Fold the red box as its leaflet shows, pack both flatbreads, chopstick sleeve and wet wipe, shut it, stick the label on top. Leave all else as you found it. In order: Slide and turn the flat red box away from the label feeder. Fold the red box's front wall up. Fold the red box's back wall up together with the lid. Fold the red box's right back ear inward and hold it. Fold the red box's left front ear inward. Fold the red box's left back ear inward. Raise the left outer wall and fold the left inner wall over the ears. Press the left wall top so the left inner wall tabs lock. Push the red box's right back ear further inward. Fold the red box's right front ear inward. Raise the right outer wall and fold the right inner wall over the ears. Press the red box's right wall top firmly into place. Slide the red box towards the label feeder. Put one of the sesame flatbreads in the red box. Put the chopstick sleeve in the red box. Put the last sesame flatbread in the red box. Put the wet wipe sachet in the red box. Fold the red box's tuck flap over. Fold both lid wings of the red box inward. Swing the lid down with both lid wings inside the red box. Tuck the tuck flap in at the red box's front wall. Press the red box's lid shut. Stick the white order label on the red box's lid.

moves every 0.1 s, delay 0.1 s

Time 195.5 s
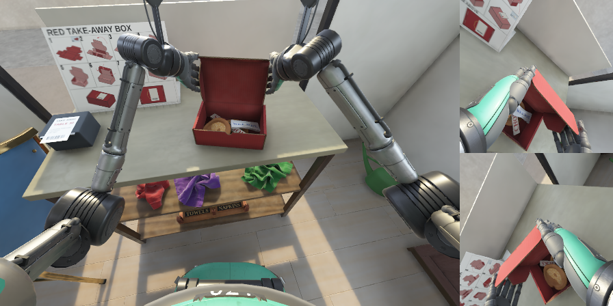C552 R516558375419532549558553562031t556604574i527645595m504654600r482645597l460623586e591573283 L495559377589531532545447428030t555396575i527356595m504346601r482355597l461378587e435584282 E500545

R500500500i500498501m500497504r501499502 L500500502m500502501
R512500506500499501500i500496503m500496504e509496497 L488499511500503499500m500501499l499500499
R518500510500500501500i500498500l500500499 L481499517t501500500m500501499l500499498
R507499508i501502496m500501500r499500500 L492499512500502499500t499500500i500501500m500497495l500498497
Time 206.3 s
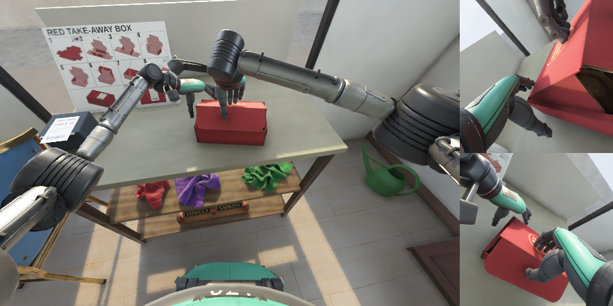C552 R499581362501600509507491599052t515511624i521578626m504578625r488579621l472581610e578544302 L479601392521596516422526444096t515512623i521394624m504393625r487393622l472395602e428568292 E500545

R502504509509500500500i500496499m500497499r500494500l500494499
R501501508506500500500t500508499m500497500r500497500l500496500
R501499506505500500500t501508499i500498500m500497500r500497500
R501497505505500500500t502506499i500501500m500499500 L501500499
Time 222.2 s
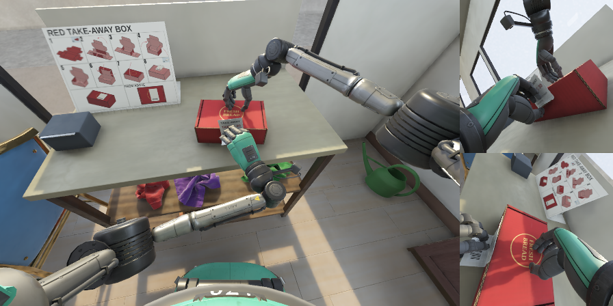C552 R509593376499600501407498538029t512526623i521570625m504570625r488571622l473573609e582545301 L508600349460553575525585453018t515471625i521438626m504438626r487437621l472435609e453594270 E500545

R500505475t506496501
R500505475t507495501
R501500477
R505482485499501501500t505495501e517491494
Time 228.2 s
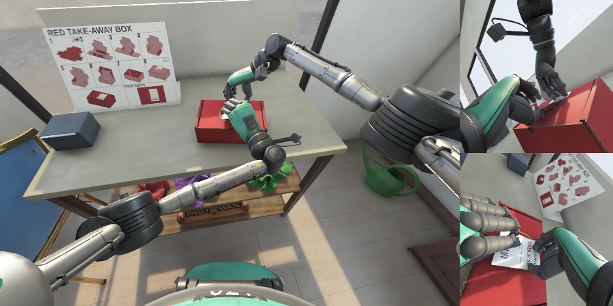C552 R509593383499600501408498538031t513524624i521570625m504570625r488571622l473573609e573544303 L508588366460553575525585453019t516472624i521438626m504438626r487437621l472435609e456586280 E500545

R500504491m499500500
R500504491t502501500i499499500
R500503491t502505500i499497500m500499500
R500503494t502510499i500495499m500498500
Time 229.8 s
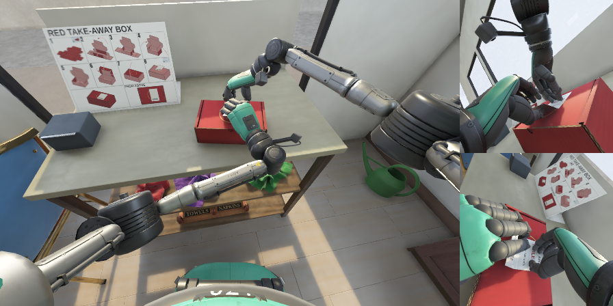C552 R509594380498600501408498538023t515530623i521568625m504568624r488571622l473573609e578545302 L508588366460553575525585453020t515473624i521438626m504438626r487437621l472435609e456586280 E500545

Lt500499500
hold
hold
L500500498
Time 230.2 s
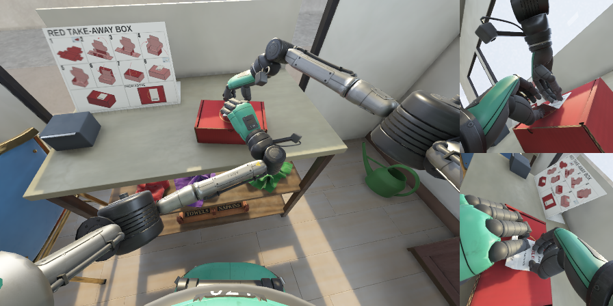C552 R509594380498600501408498538023t515530623i521568625m504568624r488571622l473573609e578545302 L508588366460553575525585453020t515473624i521438626m504438626r487437621l472435609e456586280 E500545

R502507499t500494502 L500500494t500499500
L500500492
L501499492
L501499491t498496500
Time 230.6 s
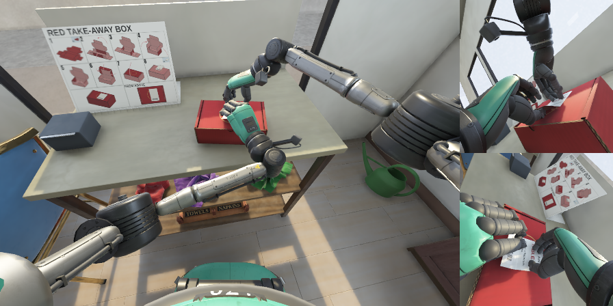C552 R509593380498600501407498538025t516529623i521569625m504568625r488571622l473573609e578545302 L508589364460553575525585453021t517474625i521438626m504438626r487437621l472435609e455587279 E500545

R502507500 L501499491
L500500492500500500500
L500501494t500498500
hold
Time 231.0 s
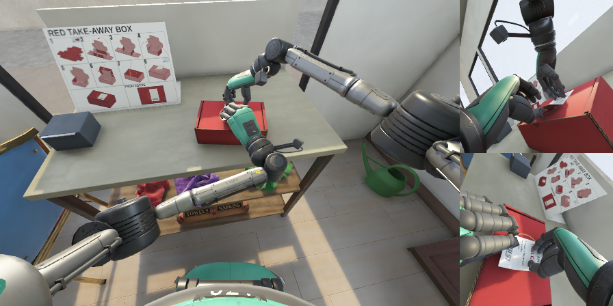C552 R509593380498600501408498538025t516529624i521569625m504569625r488571622l473573609e578545302 L508588360460553575525585453017t515470625i521438626m504438626r487437621l472435609e454588278 E500545

hold
hold
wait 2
L500501502
hold
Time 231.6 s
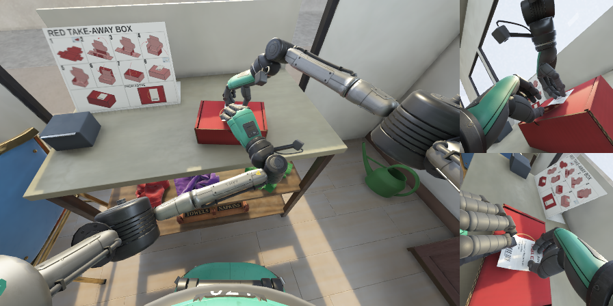C552 R509593380498600501408498538025t517529624i521569625m504569625r488571622l473573609e578545302 L508589360460553575525585453016t515469625i521438626m504438626r487437621l472435609e454588278 E500545

hold
L500500498t500499499
L500501495
L500501493
L500501493
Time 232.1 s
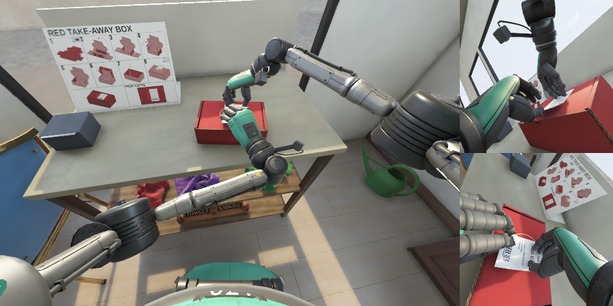C552 R509593380498600501408498538025t517529624i521569625m504569625r488571622l473573609e578545302 L508589358460553575525585453015t515468624i521438626m504438626r487437621l472435609e454589278 E500545

L500501493
L500501494
L500501497
hold
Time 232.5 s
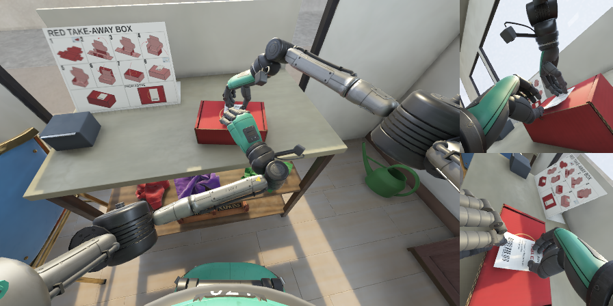C552 R509593380498600501408498538025t517529624i521569625m504569625r488571622l473573609e578545302 L508589355460553575525585453015t515468624i521438626m504438626r487437621l472435609e453590276 E500545

hold
R502509499 L500504490e496502499
R503511498 L500508481
R503511498499499499500 L500516484
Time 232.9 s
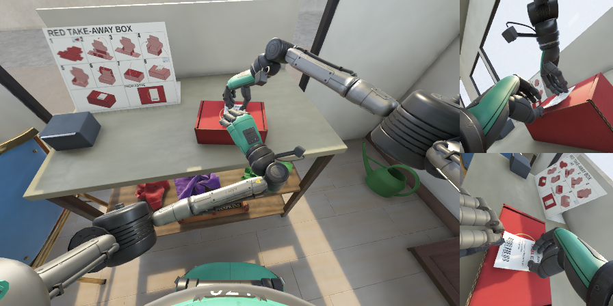C552 R509593379498600501408498538025t516529623i521569625m504569625r488571622l473573609e578545302 L508590352460553575525585453015t515468624i521438626m504438626r487437621l472435609e452590275 E500545

L500522493
L500524503
R502511498 L500522509
R502511492 L500513508
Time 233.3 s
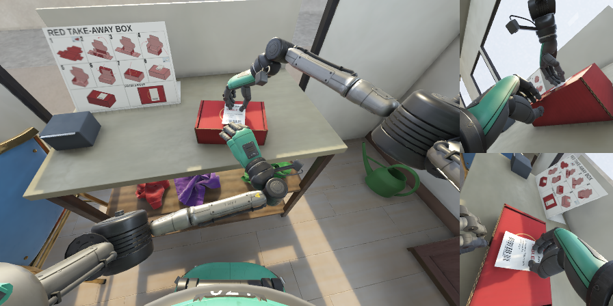C552 R509593379498600501407498537024t515530623i521569625m504569625r488571622l473573609e578545302 L508598350460553575525585454015t515468624i521438625m504438626r487437621l472435609e452592273 E500545

R502511486499500500500 L500508506
R502511485
R501510485 Li501503499
R500510484
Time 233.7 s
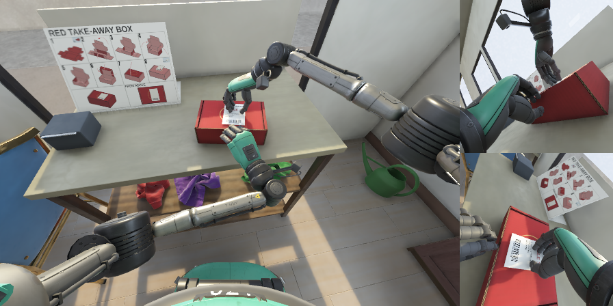C552 R509593374498600502407498537025t512530623i521569625m504569625r488571622l473573609e584547300 L508599350460552576525586455017t515468624i520435626m504438626r487437621l472435609e453592273 E500545

R500510483 Li502504499
R501510483
R501510485 Li502505500
R501510491 Li501506500
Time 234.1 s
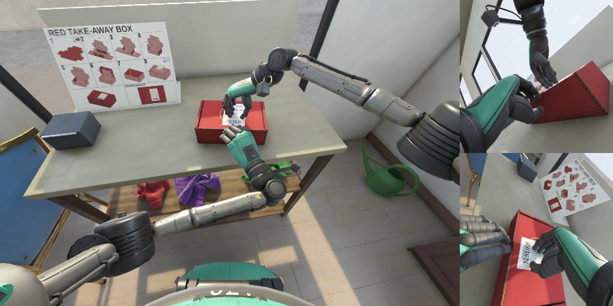C552 R509594368498600502407498537026t511529623i521569625m504570625r488571622l473573609e590547298 L508599350460552576525586455016t515468624i521435625m504438626r487437621l472435609e453592273 E500545

R502506497 Li501506499
R506488499498501500500e507491498
R513470499499502501500e514484496 L498504505i501506498
R528466497501506503500t501498500i500501501 L490489493496502500500
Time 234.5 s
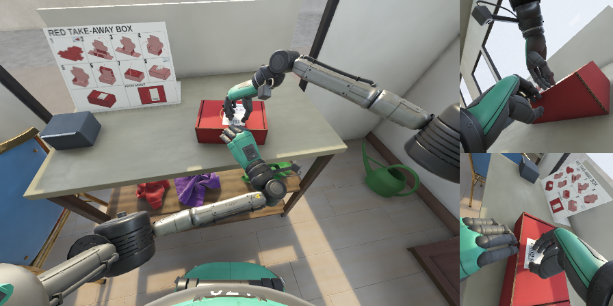C552 R510590365498600501408498538030t515525625i521569625m504570625r488571622l473573609e593544296 L508600351460552575525585454016t515468624i522436626m504438626r487437621l472435609e453592272 E500545

R542477491502509503500 L480476482494503499500i500506499
R539486490502508503500 L476474487494504498500i499500500e466499499
R520494494501504502500 L485487496i499497501
Li499496501
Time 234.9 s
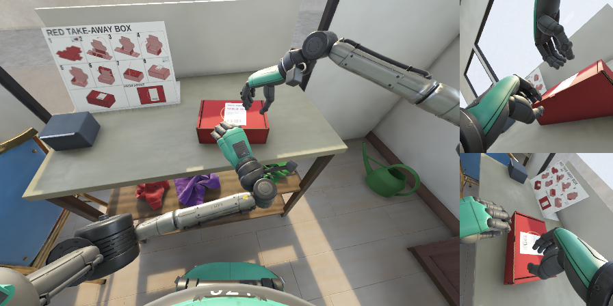C552 R525581362494600504412493548032t515524624i521570626m504570625r488571622l473573609e605542288 L500592346465558573524581447014t515468624i521441625m504438626r487437621l472435609e441592272 E500545

hold
R500500501 Li500499500
hold
hold
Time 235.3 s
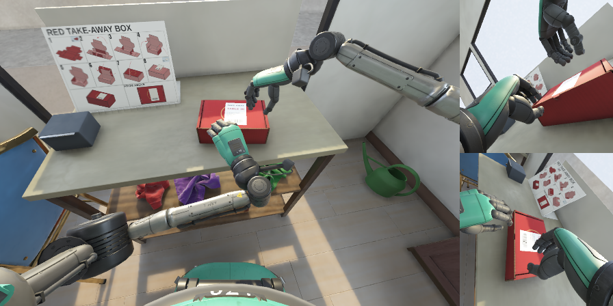C552 R525581362494600504412493548032t515524624i521570626m504570625r488571622l473573609e606542287 L500592346464559573524581447015t515468624i521438625m504438626r487437621l472435609e441592271 E500545

hold
R532490493502508503500 L466483506492505497500
R564480487504515505500 L434466511485510494500e429485493
R570479484504516506500 L431461509485511494500e427478491
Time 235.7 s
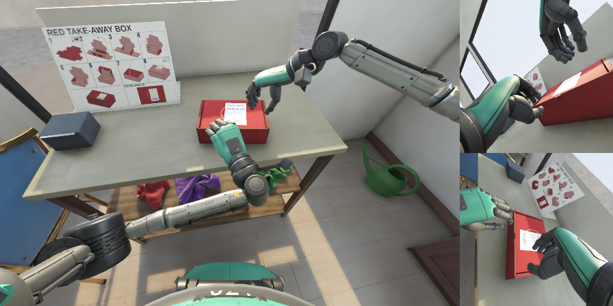C552 R534578360492599506417490554032t515524624i521570626m504570625r488571622l473573609e615541277 L490588348470565569524576439015t515468624i521438625m504438626r487437621l472435609e426589270 E500545

R557484486503513505500 L444467508488509495500e443476491
R536492492501508503500 L450472510489508496500
R514498498 L452475511489508496500
L467484507492505497500
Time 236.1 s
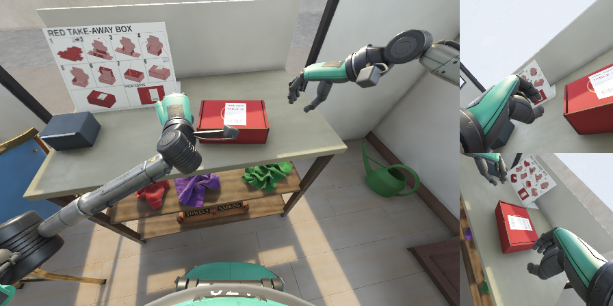C552 R554573357487598512427482566032t515524624i521570626m504570625r488571622l473573609e624539265 L466575352484579559519561423015t515468624i521438625m504438626r487437621l472435609e404579266 E500545

L487493502
hold
hold
hold
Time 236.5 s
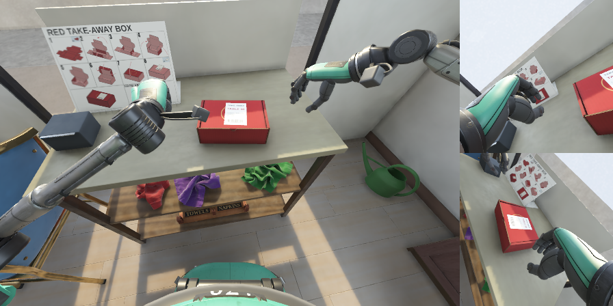C552 R554573356487598511427483566032t515524624i521570626m504570625r488571622l473573609e624539265 L461572353487582556518557420015t515468624i521438625m504438626r487437621l472435609e401577265 E500545

hold
hold
L499500499
hold
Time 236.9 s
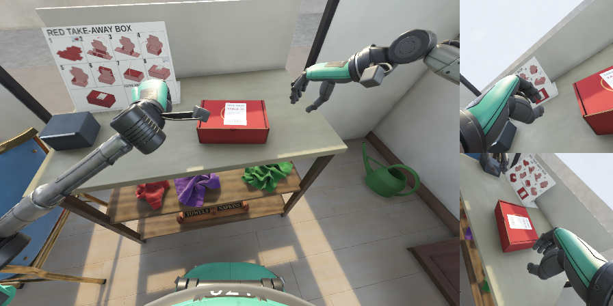C552 R554573356487599511427483566032t515524624i521570626m504570625r488571622l473573609e624539265 L461572353487582556519557420015t515468624i521438625m504438626r487437621l472435609e401577265 E500545

L500500499
hold
hold
hold
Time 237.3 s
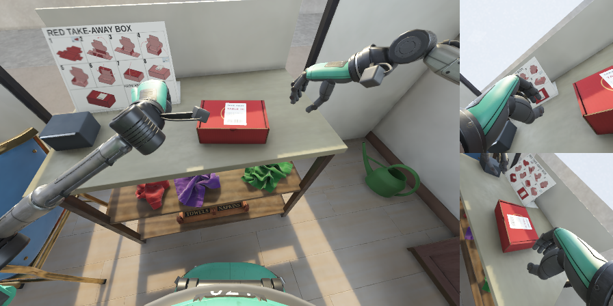C552 R554573356487599511427483566032t515524624i521570626m504570625r488571622l473573609e624539265 L460572353487582556519557420015t515468624i521438625m504438626r487437621l472435609e401577265 E500545

hold
hold
hold
hold
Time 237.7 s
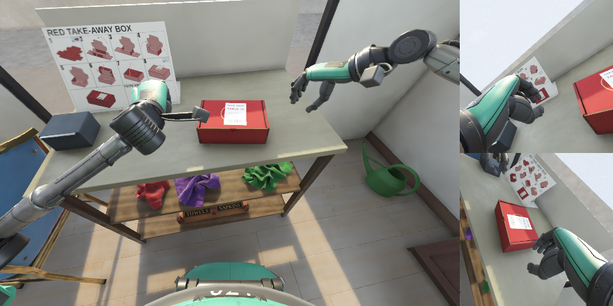C552 R554573356487599511427483566032t515524624i521570626m504570625r488571622l473573609e624539265 L460572353487582556519557420015t515468624i521438625m504438626r487437621l472435609e401577265 E500545

done
